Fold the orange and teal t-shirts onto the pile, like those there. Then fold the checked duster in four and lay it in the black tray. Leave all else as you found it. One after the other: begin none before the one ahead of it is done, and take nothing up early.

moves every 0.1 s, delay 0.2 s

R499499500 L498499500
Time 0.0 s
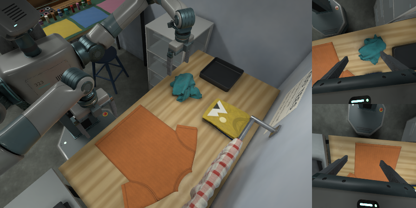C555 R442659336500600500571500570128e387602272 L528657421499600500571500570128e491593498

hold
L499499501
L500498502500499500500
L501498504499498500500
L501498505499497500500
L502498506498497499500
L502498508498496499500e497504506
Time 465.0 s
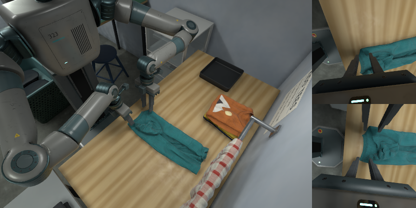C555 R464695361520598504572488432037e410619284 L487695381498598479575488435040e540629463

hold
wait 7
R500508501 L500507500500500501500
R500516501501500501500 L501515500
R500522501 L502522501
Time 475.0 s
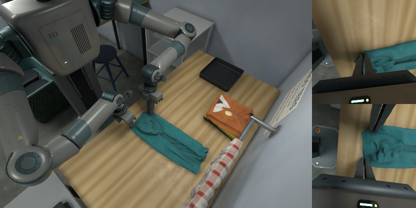C555 R467704359519598506573490432005e408624285 L491704378497598480575489435006e539633463

R492482505 L493482508499499499500
R490475506498500498500 L491475509498499498495
R490470507498501498500 L489470510
R491468507498501498500 L489468510498500498500
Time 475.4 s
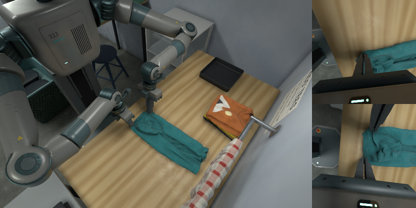C555 R466701360520598505573488432005e409623285 L490701380497598479576489436004e539632464

R492468506498501498500 L490468509499500498500
R493470505e507480499 L491470508499500498500
R494473504499500499500 L492473506499499498500
R496478503499500499500 L494477504
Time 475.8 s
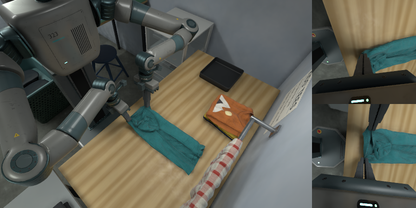C555 R463690362523597502572485432005e411618284 L486690383500597477576485436002e540629464

R497486502 L496485502
L498493501
hold
hold
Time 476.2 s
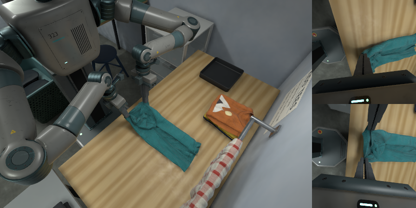C555 R462683363524597501572483432005e413613284 L485683385501597476576484437002e542625462

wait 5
R498488502 L499489500501501501500
R498477503501500501500 L499479501502501503500
R498467503502499502500 L500470501504502505500
R499466503503499504500 L500468501505502506500
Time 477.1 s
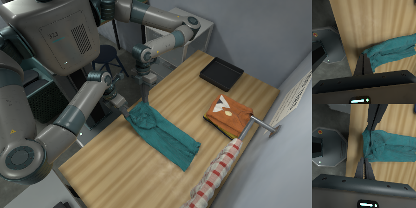C555 R462681363524597502572484432005e413612284 L485681385500597477576485436002e542624462

R500468502503499504500 L501470500506502506500
R503473501504499504500e499479498 L503474498505502506500
R511479493e496482497 L511480491503501503500
R522485483 L520485484500500500500
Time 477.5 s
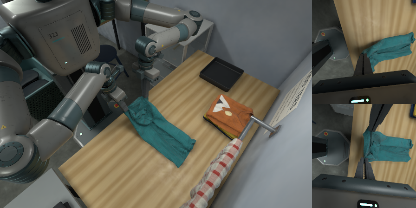C555 R462670364520598505573489432005e414604284 L485671385493598483575494434002e544616461

R532490474 L529490476498499498500
R537494468 L533495473497499497500
R537498469 L533499473
R534501472 L530501476498499498500
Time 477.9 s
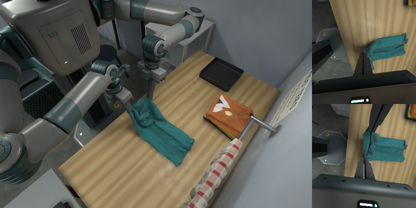C555 R470665358518598507574492433005e412599282 L493666379492598483575495434002e544612460

R529503477499499499500 L525503479499499498500
R525503479 L522505482
R522504482499499499500 L519506485499499499500
R518505485 L516507487499499499500e500500496
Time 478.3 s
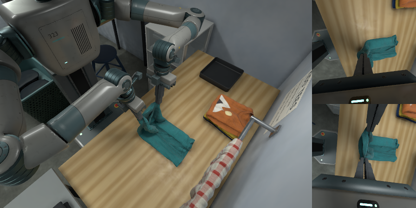C555 R482666348518598507574492433005e411599282 L503667370494598482575493435002e544612459

R512504490 L510504492e500500497
L504502496
hold
hold
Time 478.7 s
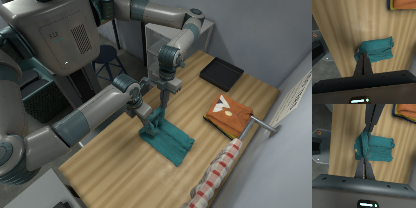C555 R488667343518598507574491434005e412600282 L508669366495598481576492436002e544612457

hold
L499499500
hold
hold
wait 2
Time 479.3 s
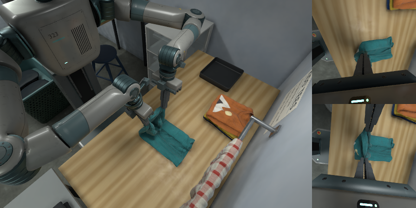C555 R488667343518598507574491434005e412600282 L508670366495598481576491436002e544612457

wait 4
R504501496e502498501 L503501497500499500500
R509504492500499500500 L508504493
R514507488 L513506489
R516508486 L515507487
R518510485 L516509486500499500500
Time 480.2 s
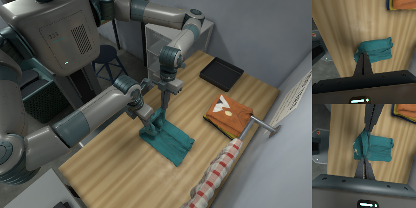C555 R489668342518598507574491434005e412600282 L510670365495598481576492436002e544613456

R519511484500499499500 L517511486
R521513482 L519513485500498499500
R523515480 L521515483
R524518479 L522518482
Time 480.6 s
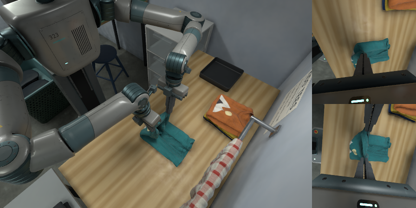C555 R495672337518598507575491434005e414602283 L515673360494598481577492437002e544614454

R525520479499499499500 L523520481500499499500e496507485
R525523479 L523521481499498499500e496507486
R525524480 L522522481
R523525480499499499500 L521523484
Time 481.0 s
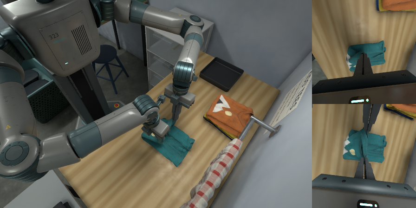C555 R504678329518598507576491435005e416606285 L523680354495598481578492438002e543617450

R522524482498499498500 L520522484499499499500
R519523483 L518521485499498499500
R517522485 L516519486
R514520487499499498500 L513518489499499498500
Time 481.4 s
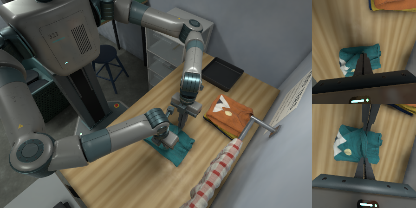C555 R513687322518598507577490436005e420610289 L531688348495598481579492439002e541620446

R513518488 L511516490499499498500
R511516490 L510515491
R510515492499500499500 L509513492
R506509495 L506509495
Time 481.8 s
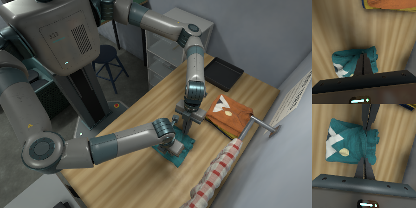C555 R518694317520598506577488437005e423615292 L536695343497598480579490440002e540623442

R503504497
hold
hold
L499499500500499500500
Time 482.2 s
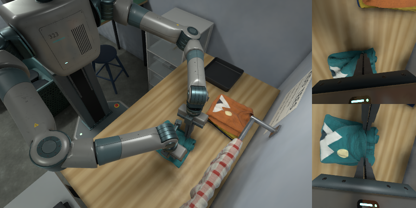C555 R521698315520598505577487437005e425617294 L539699341497598479580490441002e539625440

L499499500
hold
hold
hold
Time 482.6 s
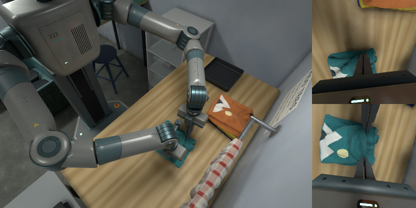C555 R521699315521598505577487437005e425617294 L539699341498598479580490441002e539625440

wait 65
R499498500500499500525 L499497500500500500528
R499496500 L499496500
R499495500 L499495500
R499494501 L499495501
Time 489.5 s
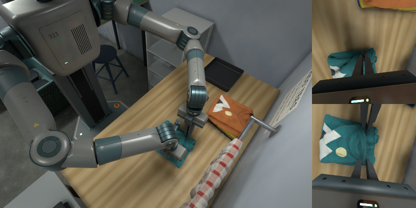C555 R521698315520598505577487438030e425617294 L539698341497598479580490441022e539625440

hold
R499497500 L499497500
R503500496 L503499495
R509501491 L508501489
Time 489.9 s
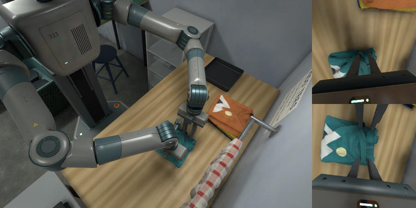C555 R521697315520598505577487438030e425616294 L539697341497598479580490441030e539624440

R517503485499500499500 L516502482499500499500
R522502482499501499503 L520502479499500499503
R520495484 L519495481
R514486489500500500507 L513486487501501501507
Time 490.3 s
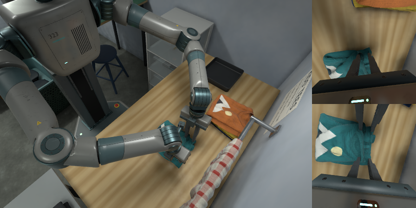C555 R525698312521598505577487438030e427617296 L542698337498598479580489441032e538625437

R505477496502499502500 L504477495503501503500
R497473502504498505505 L496473502505502505505
R489475508505499506500 L490476508506501506500e500485489
R486480510505499506500 L488480511506501506500
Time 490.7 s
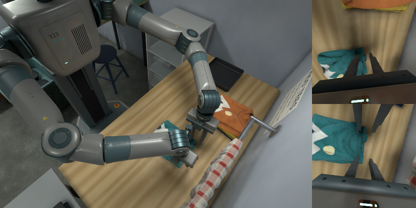C555 R530693308519598506578489438045e432615299 L547693333495598481580492440045e537622431

R488488508503499504500 L490488509
hold
R496498502
hold
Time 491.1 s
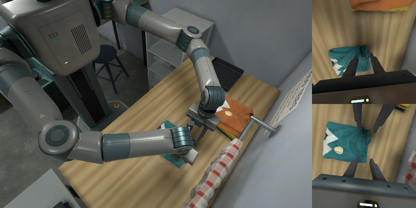C555 R527687311513598511579496439045e433611299 L544687336489599487579501439045e537618429

hold
R499504501501500501500 L498504501501501501510
R500510502502501502503 L498510501502502502519
R501518503504501503500 L498518501503502504500
R502522502504501504500 L498522500503503504500
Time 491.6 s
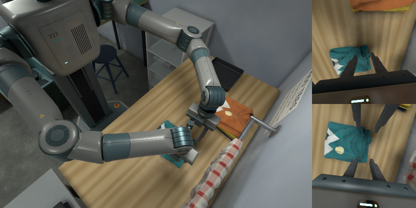C555 R526688311512599512579498439045e433611299 L543688336488599488579502439064e537618429

R501524501503500504500 L498524500503502504500
R499524501502500503500 L498524500
R498521501 L498522500502501502500
R498517501501500501500 L499517500
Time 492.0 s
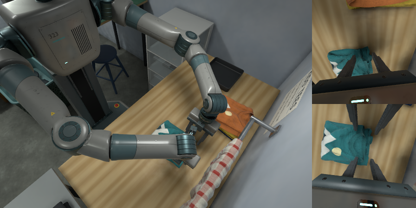C555 R527696312508598517579504438048e437615305 L543696336483598492577508437064e535621425

R498511500 L499511501
hold
hold
hold
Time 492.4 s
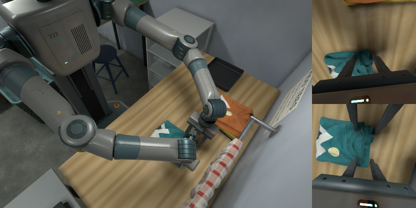C555 R527702311506598518579506438048e439619309 L543702336481598493576510436064e533625422

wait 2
R499499500500500499497 L500499499500500500496
L501499498500500500490
R500500499 L501500497
R500500499500500500495 L502500497500499499493
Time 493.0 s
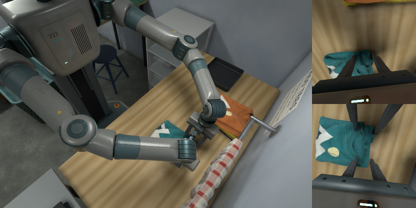C555 R527702311506598518579506438045e439619309 L543702336481598493576510436061e533625422

R500500499 L502501498
R499500500 L502501499
L501500499
hold
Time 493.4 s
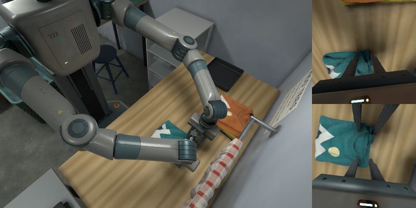C555 R528702311506598518579506438040e440619310 L544702335482598493577510437047e532625421

hold
hold
hold
hold
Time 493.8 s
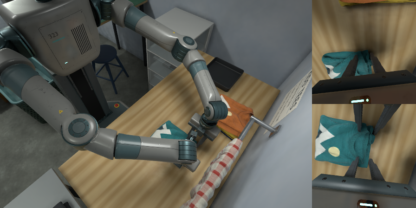C555 R528703311506598518579506438040e440620310 L545703334482598493577510437047e532625420

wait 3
R498499501
R498501501 L498501501
L498503500
R498502501 L498505500
L498505500
R498502501 L498505500
R499502501
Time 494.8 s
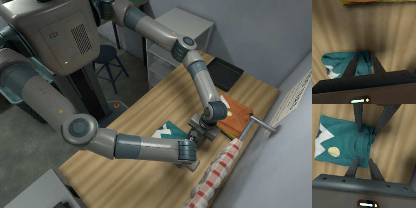C555 R528703311506598518579506438040e440620310 L545704334482598493577510437047e531625420

R499502501
R499502501
hold
R498503501 L498503501
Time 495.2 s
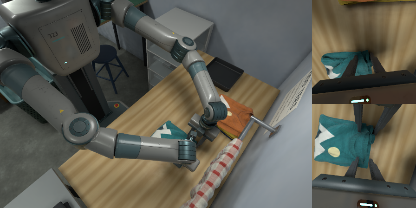C555 R528704311506598518579506438040e440620311 L544704334482598493577510437047e531626420

R498503502 L497503501
R497503503500500499495 L496504502499500499494
R496502503 L495504503
R495503503499500500495 L494503504500500500490
R495503503 L494504504500500500490
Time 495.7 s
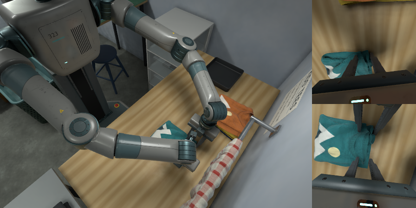C555 R528704311506598518579506439035e440620311 L544704334482598493577510437047e531626420

R496503503500500500495 L494504504500500500490
R496503503 L495504504500500499490
R496504503500500499495 L495504504500500499490
R495504504 L495504504
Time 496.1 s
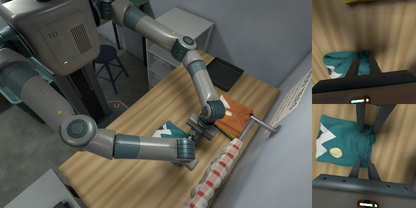C555 R527704312506598518579506439026e439620309 L543704335482598493577510436032e532626422

R496504503500500500495 L495505503500500500492
R495504503 L495505504
R496504503500500500492 L496505503500500500492
R496503503500500500492 L496504503500500500492
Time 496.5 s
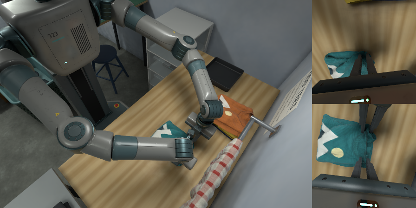C555 R526704313507598518579505438017e438621307 L542703336483598493577509436016e532626423

R497504502500500500495 L497505502500500500495
R497504501500500501495 L497505502500500501495
L498505502
hold
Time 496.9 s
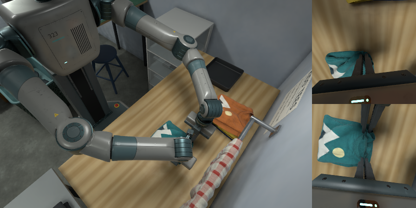C555 R525704313507598518579505438005e437621307 L541703337483598493577509436008e533626424

hold
R498504502500500500500
hold
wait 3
R498500501500500500510
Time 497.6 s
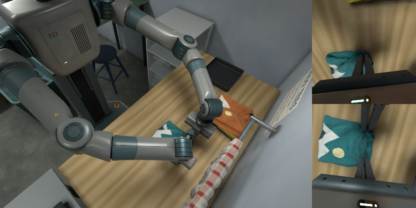C555 R525704313507598518578505438005e437621307 L541703337482598492577509436007e533626424

R498501501500500500514
R498500500
R498498500500500501517
R499496500500500502500
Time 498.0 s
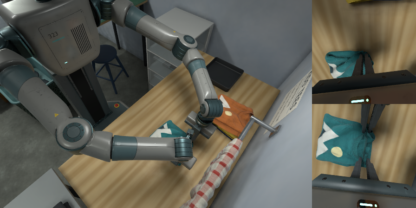C555 R525704313507598518578505438018e437621307 L541703337482598492577509436007e533626424

R500495500501500503517
R501495498501499503500
R500495497501499504500
R500497498501499504500
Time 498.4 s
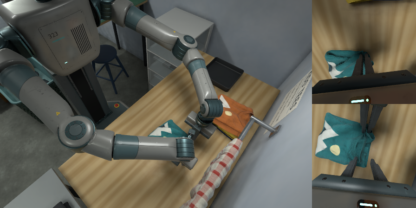C555 R526703313505598518578508438052e438620308 L541703337482598492577509436007e533626424

R499499498501500504500
R499501499501500503500
R498503499
R498504500500499502500
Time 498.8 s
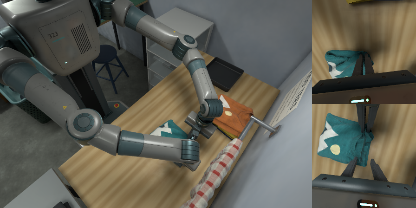C555 R526702312500598520578513439052e443619314 L541703337482598492577509436007e533626424

R497505500
hold
hold
L498505501
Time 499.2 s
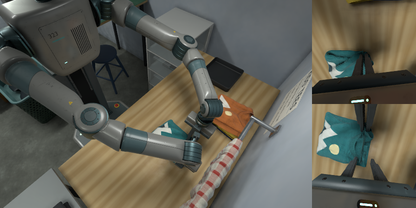C555 R526704312497598520578515440052e447619319 L541703337482598492577509436007e533626424

hold
hold
R497501500
R497502501
R497503501
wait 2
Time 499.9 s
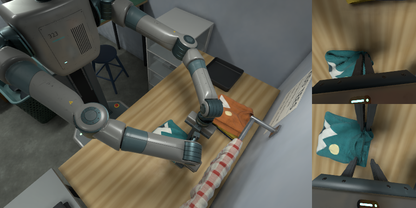C555 R526704312498598520579514440052e447619320 L541703337482598492577509436007e533626424

R497504501
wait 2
R496503501
R495504502
R494504503501500501494
R493503503
